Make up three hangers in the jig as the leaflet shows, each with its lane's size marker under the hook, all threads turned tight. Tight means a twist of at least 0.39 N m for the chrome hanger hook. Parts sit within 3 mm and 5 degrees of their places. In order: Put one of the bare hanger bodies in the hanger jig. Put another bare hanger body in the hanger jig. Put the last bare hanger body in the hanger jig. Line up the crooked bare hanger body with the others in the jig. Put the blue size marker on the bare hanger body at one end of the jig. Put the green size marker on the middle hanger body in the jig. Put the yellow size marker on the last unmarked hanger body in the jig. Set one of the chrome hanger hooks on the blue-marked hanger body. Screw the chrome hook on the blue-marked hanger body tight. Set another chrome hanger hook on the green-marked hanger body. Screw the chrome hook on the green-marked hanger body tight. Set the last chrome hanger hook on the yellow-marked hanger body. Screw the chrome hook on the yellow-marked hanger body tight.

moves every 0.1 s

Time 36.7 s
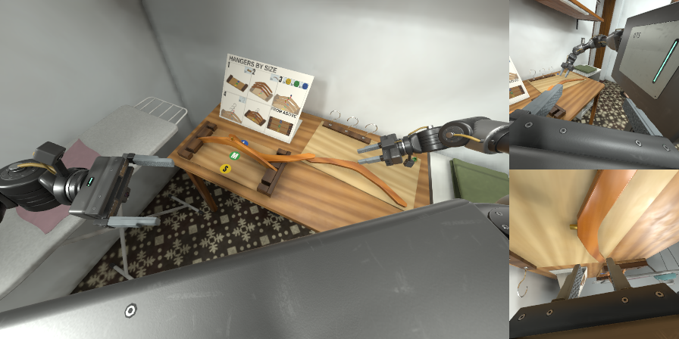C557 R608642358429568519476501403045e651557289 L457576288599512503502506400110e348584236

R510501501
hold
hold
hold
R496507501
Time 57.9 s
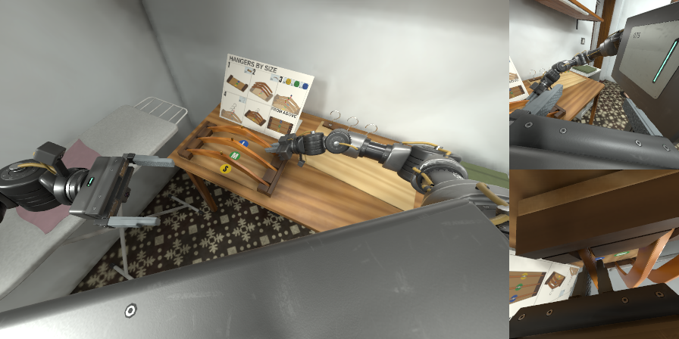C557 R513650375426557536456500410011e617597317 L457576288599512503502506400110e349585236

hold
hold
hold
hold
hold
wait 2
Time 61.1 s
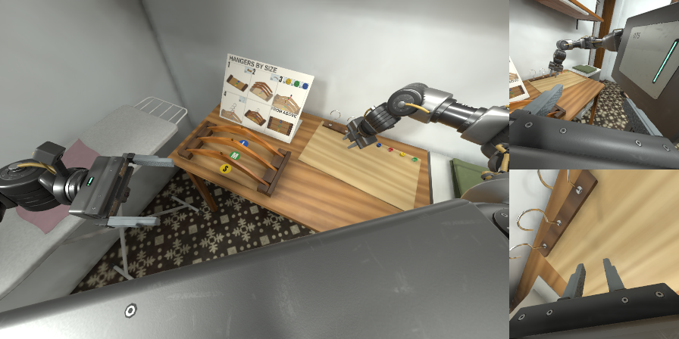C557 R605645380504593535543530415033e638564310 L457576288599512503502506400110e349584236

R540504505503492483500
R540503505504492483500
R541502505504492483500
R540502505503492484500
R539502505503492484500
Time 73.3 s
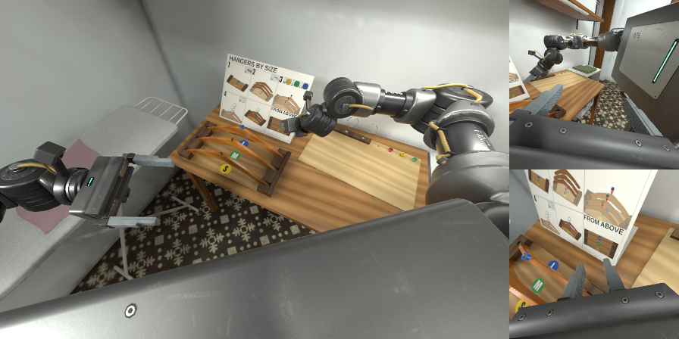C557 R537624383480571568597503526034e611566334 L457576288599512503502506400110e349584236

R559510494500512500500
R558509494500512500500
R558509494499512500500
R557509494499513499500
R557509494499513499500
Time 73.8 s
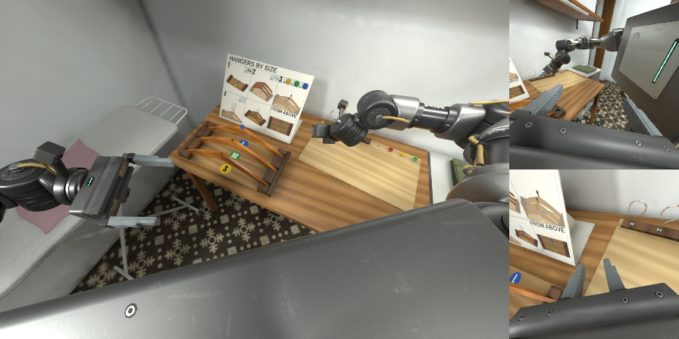C557 R567629380496571570600503503034e630566320 L457576288599512503502506400110e349585236

R558510493500513499500
R558510492499514499500
R558510492499515499500
R558510492499515499500
R557510492500514499500
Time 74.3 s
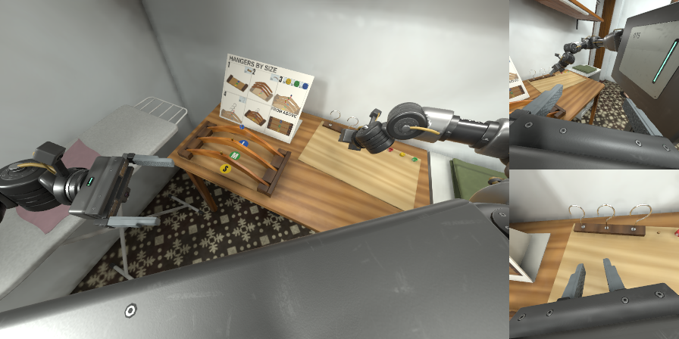C557 R599634377515572567597501477034e643563304 L457576288599512503502506400110e349585236

R557510492500514499500
R558510491500514499500
R558509491500513499500
R558509491500513500500
R558509492500513500500
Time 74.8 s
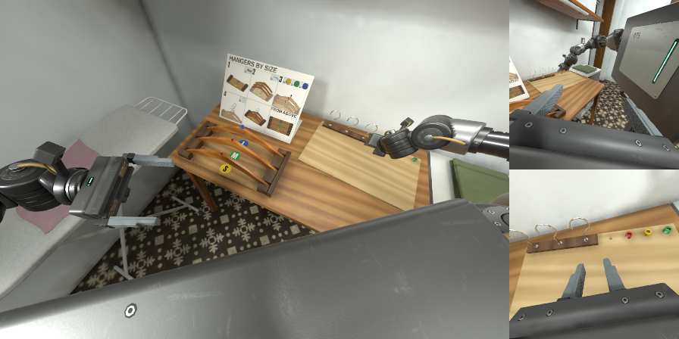C557 R630639373532572561589500454034e650559291 L457576288599512503502506400110e349585236

R557509492500513499500
R557509491500513499500
R558510491501513500500
R558509491501513500500
R556509490500513499500
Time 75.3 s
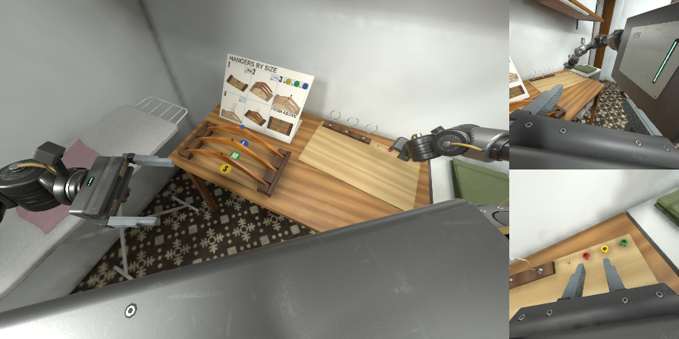C557 R660644368546571552575500434034e652556285 L457576288599512503502506400110e349585236

R553508491500512499500
R548508493501511499500
R537506495501508500500
R524504496500505500500
R512501498500503500500
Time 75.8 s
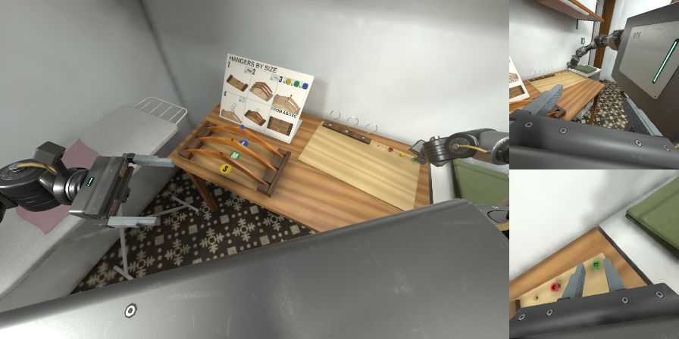C557 R681648365554571545564500423034e652557285 L457576288599512503502506400110e348584236

hold
hold
hold
hold
R502506502500500500492
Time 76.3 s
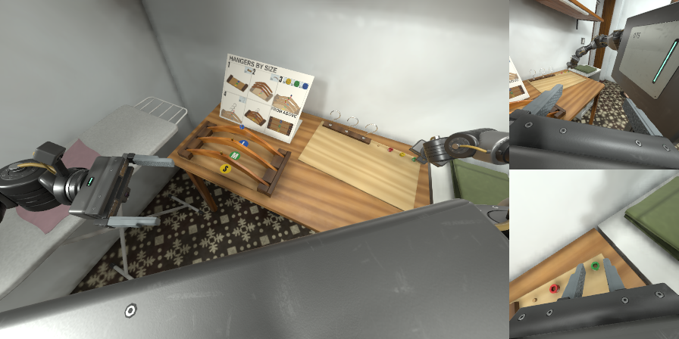C557 R681648366554571545564500423034e652557285 L457576288599512503502506400110e349585236

R504513504
R505517505
R505517506
R505514505
R504511503
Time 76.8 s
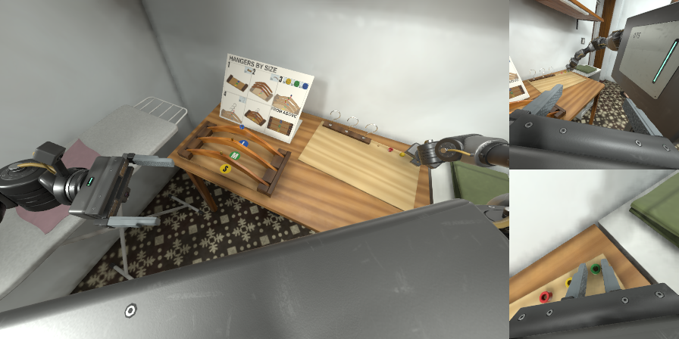C557 R683656368554571545564500423026e650562289 L457576288599512503502506400110e348584236

R502506501
hold
hold
R500499500500500500474
hold
hold
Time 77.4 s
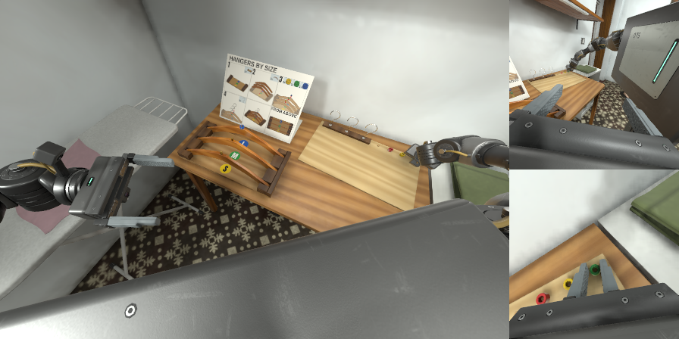C557 R684657369554571545564500423018e650564290 L457576288599512503502506400110e349585236

hold
hold
hold
R500490500
R498480500500499500500
R493475500500498500500
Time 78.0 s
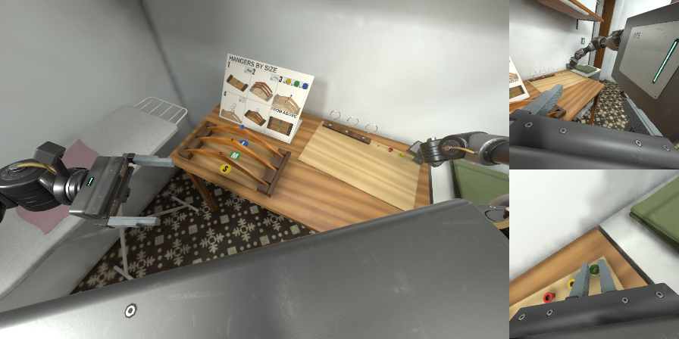C557 R683652368554571545564500423017e650561289 L457576288599512503502506400110e348585236

R486477500500497500500
R474483501500495500500
R462490502500492500500
R452492503500489500500
R446492502499488501500
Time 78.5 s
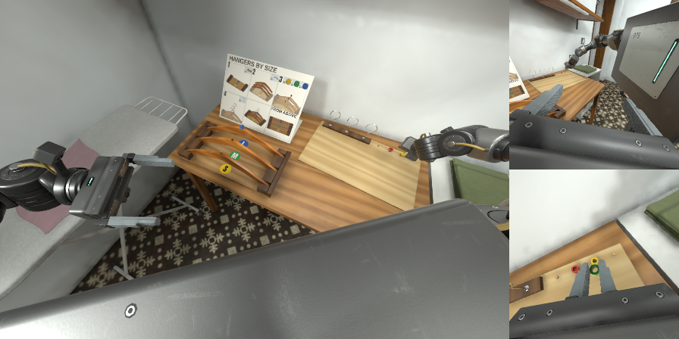C557 R664644369547571552574500433017e652556285 L457576288599512503502506400110e349585236

R442492502499487501500
R441493502500487501500
R441493503500487501500
R441493503499486501500
R440493503500486501500
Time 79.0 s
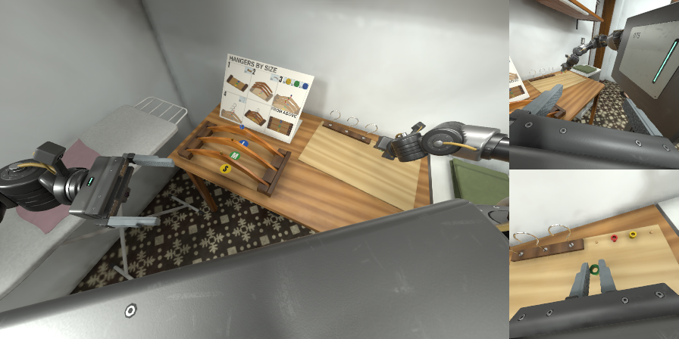C557 R633640370532572562588500453017e652557286 L457576288599512503502506400110e349585236

R441493502500486501500
R441493502500486501500
R441493502500486501500
R440493502500486501500e490510522
R440493502500485502500e487508523
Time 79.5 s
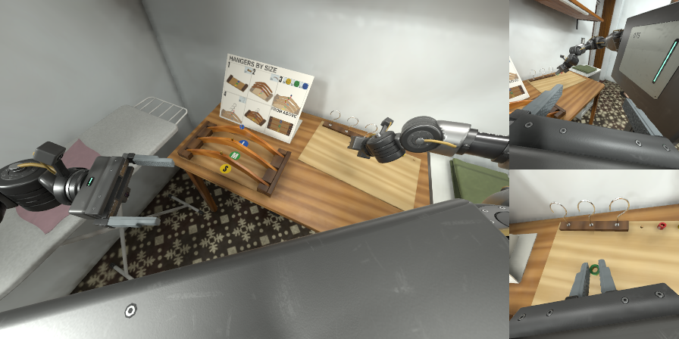C557 R601636371514572568597502478017e648562295 L457576288599512503502506400110e349585236

R440493502500485502500
R440494502500485502500
R439494501500484501500
R440494501500485501500
R440494500500485501500
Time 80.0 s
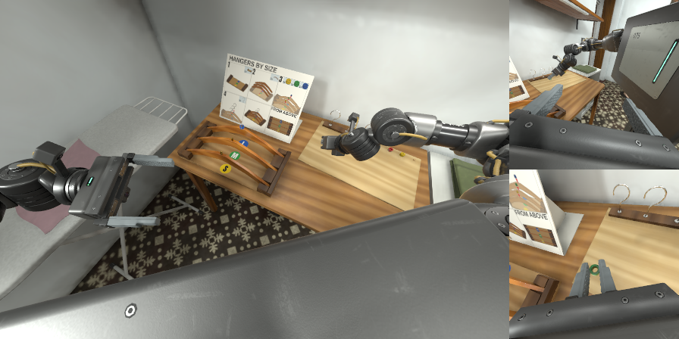C557 R569633371493572569600504506017e638568309 L457576288599512503502506400110e349584236

R441494500501486501500
R441494499501486501500
R441493499501486500500e464505533
R442493499500487500500
R442493499500488500500
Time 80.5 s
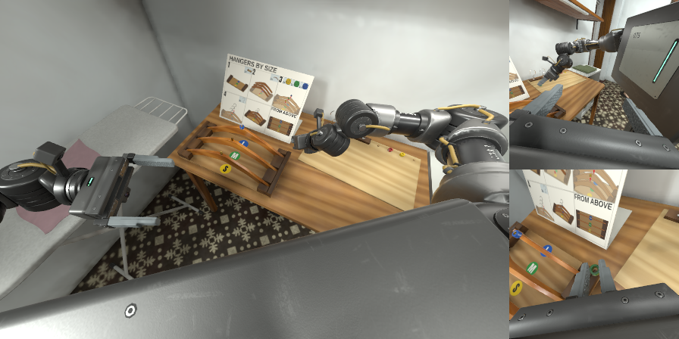C557 R538630370475571566595505530017e621573326 L457576288599512503502506400110e349585236

R442493498501488499500
R441492497501488499500
R442492497501488499500
R442492497501488499500
R442493497501488499500e455498518
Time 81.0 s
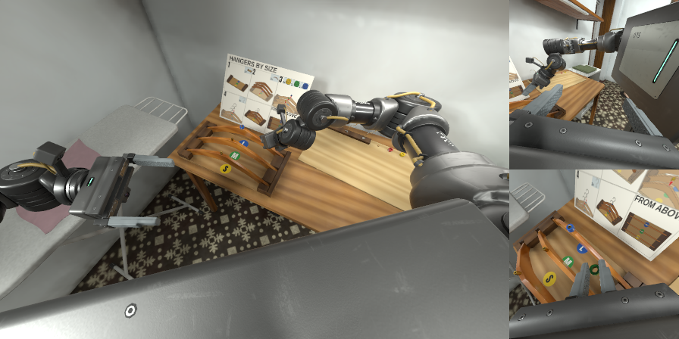C557 R507626369463571560586502551017e596575340 L457576288599512503502506400110e349585236

R443492497501489499500
R445492497501489500500
R450493497501490500500
R462495498500492499500
R475496498500495500500
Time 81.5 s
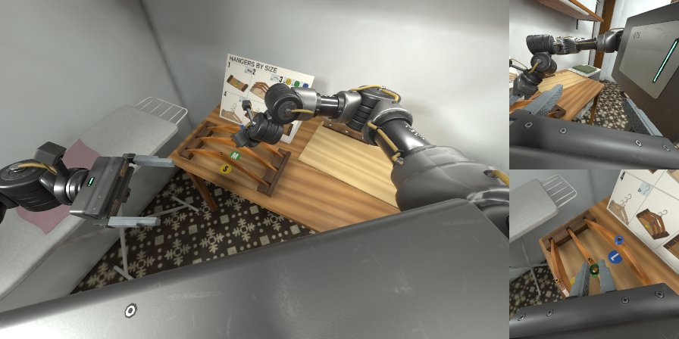C557 R481623367454571554576500565017e575574346 L457576288599512503502506400110e349585236

R488498499
hold
hold
hold
R499499500
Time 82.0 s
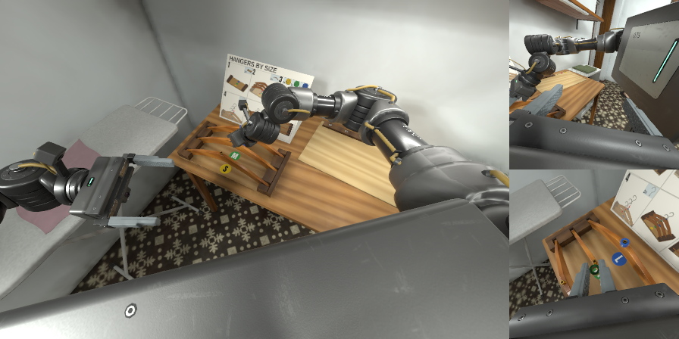C557 R479623367453571553575501566017e573574346 L457576288599512503502506400110e349585236

R498500501
R497500503
R497501504
R497501505
R497501505
